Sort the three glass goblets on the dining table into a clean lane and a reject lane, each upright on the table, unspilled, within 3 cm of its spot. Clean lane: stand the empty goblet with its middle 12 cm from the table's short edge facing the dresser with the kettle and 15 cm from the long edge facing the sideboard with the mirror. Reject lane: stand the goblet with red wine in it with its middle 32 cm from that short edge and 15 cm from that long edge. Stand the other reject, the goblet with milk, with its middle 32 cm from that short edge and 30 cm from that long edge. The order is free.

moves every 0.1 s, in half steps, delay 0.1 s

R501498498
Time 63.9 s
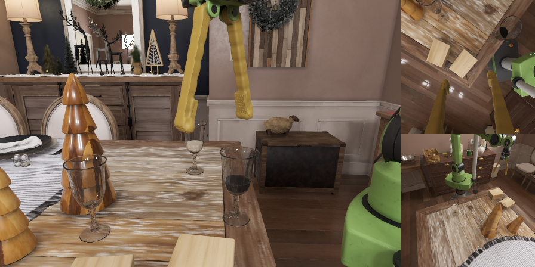C516 R508519336500600500575500566096e634421392

R505500504
R510504513502498501500
R517506530502492507500
R523510543501484514500
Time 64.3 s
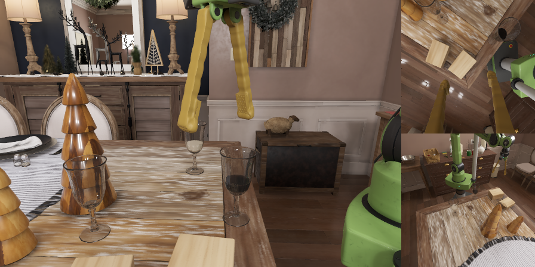C516 R509520339499600501574500567096e635421392

R527510549502478520500
R525510545505474522500
R520508541506472524500
R520508541505472525500
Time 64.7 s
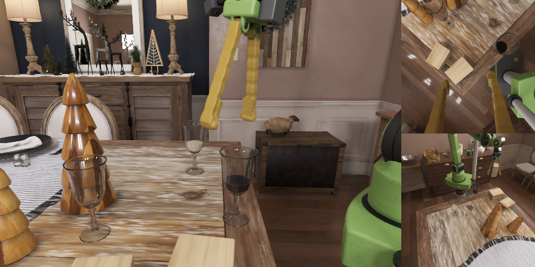C516 R514522349485599501560509579096e649422399

R522508539505472525500
R522508539505472525500
R522508539503472524500
R520508538503472524500
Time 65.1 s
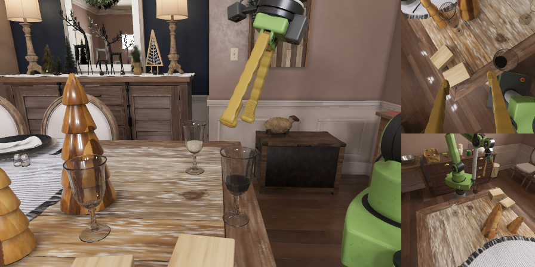C516 R519525360465594497536517592096e672428407

R520508538505472525500
R522506539505472525500
R523506538506472524500
R521508537506474524500
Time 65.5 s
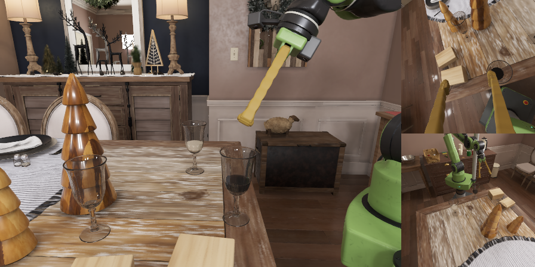C516 R523526369450586490512518598096e690435408

R521508537503474524500
R521508537503472524500
R520508535506472524500
R518508534505474522500
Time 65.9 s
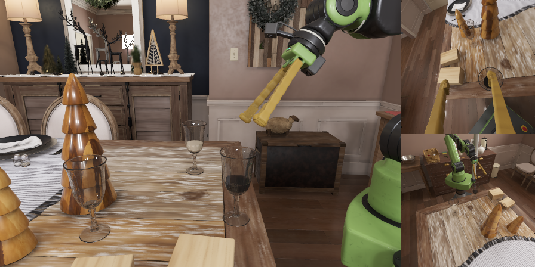C516 R527529378438576480488516598096e706444398

R518510534505476522500
R518510531506478521500
R517510530504478520500
R517512530504476520500
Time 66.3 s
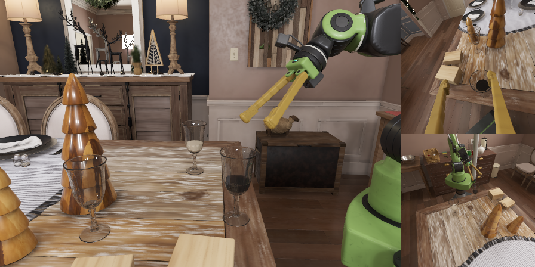C516 R531531386432566469468511594096e711448379

R517510530504476520500
R515518531504476520500
R513528534504478517500
R507528529504484514500
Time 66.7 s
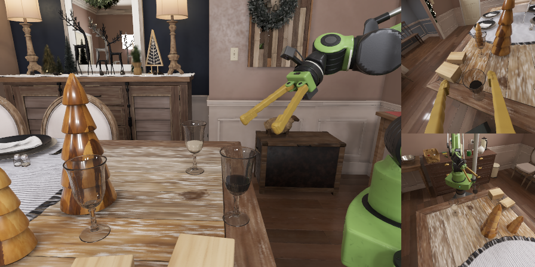C516 R534536393429556458451503587096e697442361

R500524513502492507500
R498518499502496501500
hold
hold
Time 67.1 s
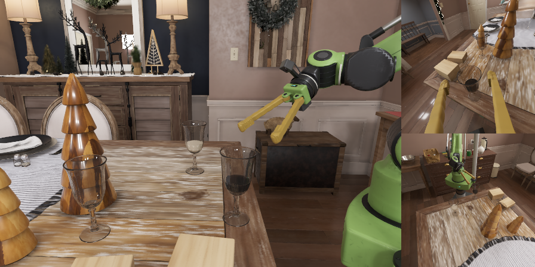C516 R533540395428554455447500585096e687437363

hold
hold
hold
R501494496
hold
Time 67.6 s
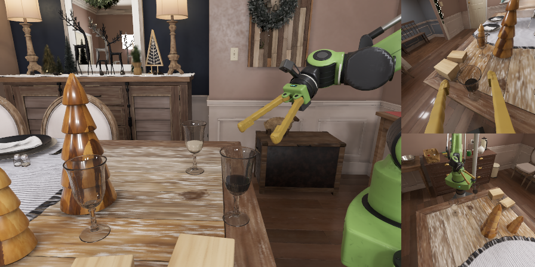C516 R533540395429554456447500585096e687437363

hold
R501496496
hold
hold
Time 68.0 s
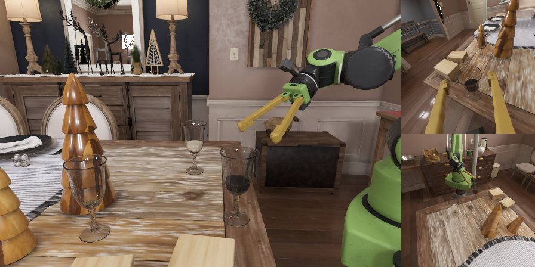C516 R533540395429554456447500585096e688437363

R500502497
R495512496
R489526491
R483538486
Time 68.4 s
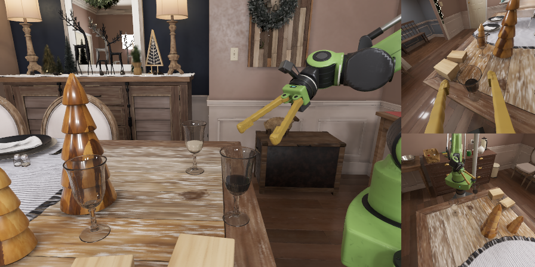C516 R532542395428554456448500585096e683434367

R477546483501500498500
R476550482
R477552483
R477550483
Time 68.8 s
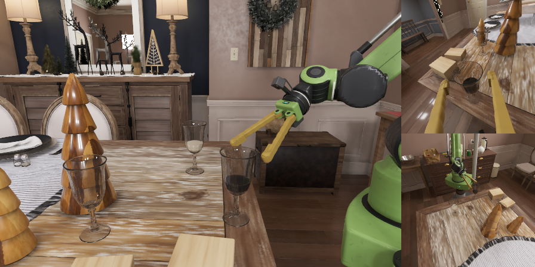C516 R527553391428554456448500585096e663425381

R477546483
R483536486
R488526490501498498480
R494516492
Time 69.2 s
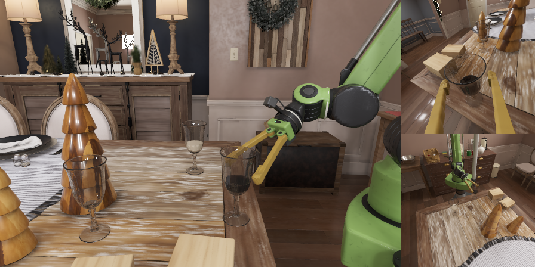C516 R523562389428554456448500585096e644422389

R497508495501500498500
hold
R501498496
hold
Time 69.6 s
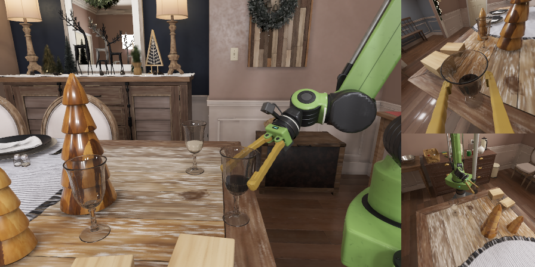C516 R522565388429555456448500585076e638421392

R501498498500500500484
hold
hold
hold
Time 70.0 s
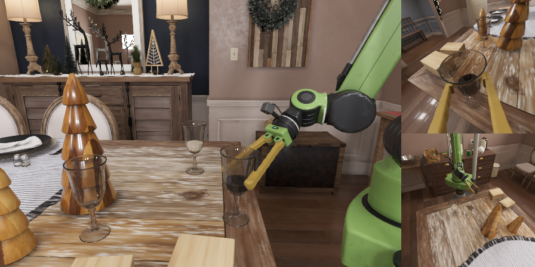C516 R522565388429555456448500585068e637421392

hold
hold
R500494497500500500490
R500486497
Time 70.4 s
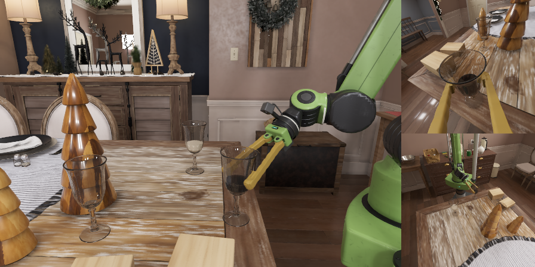C516 R522565388429555456448500585067e638421392

R503474497
R503460497
R503450497
R503454497
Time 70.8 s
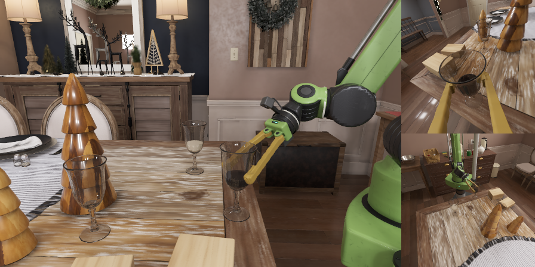C516 R521560388429555456447500585066e648422388

R503466497
R501480498
R501492498
hold
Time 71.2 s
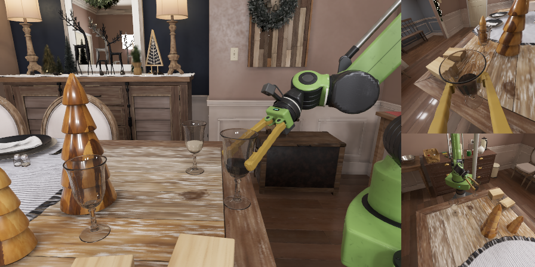C516 R522554388429555456448500585066e662425383

hold
hold
hold
R505496507
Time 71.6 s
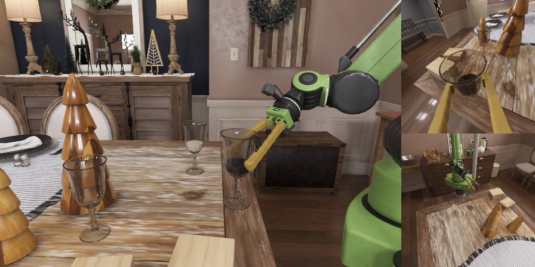C516 R522554388429555456448500585066e661424383

R507496519
R512496539
R516496558502502501500
R522496576502504501500
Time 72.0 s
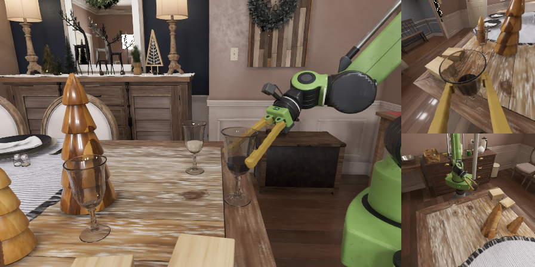C516 R523554393429554456447500585066e659424382

R524496586501508498500
R523498596501510498500
R527498601501512498500
R527498604501512498500
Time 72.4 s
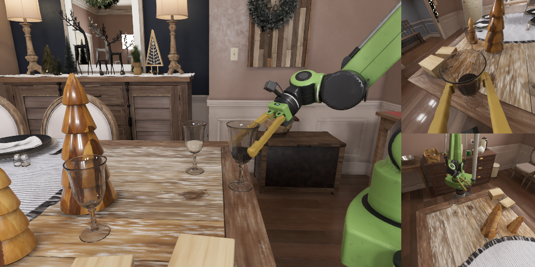C516 R528554415426554460452500588066e650423379

R525496603501512498500
R520498606501512498500
R516498608501512498500
R507498609503514500500
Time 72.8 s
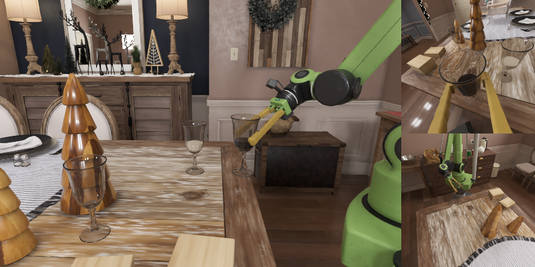C516 R533554438423554466460500591066e640421385

R499498609503514500500
R488498607500514500500
R476498606500512500500
R464496601501512498500
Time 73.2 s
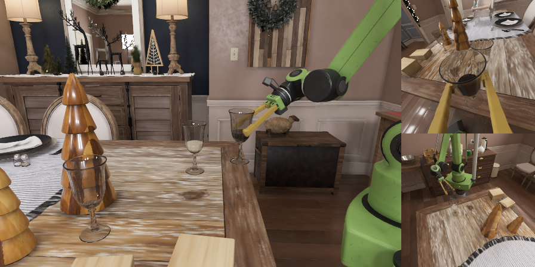C516 R531554461420554473468500595066e631421399

R454496597501514498500
R442496587500514500500
R430498580502512501500
R421496572502512501500
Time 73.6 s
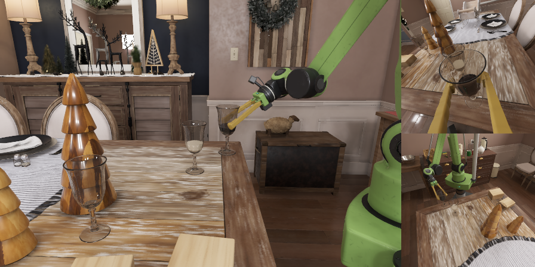C516 R520554482419555481477500597066e623423412

R413496562500514500500
R409496554500514500500
R408496550502512501500
R403494549500512503500
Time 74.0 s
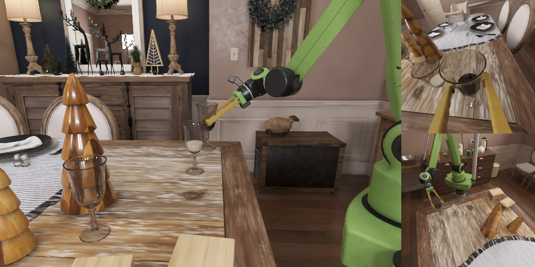C516 R501554495418555488486500599066e614426422

R405496548500512503500
R406496546502512501500
R404500545500510500500
R413510541500508500500
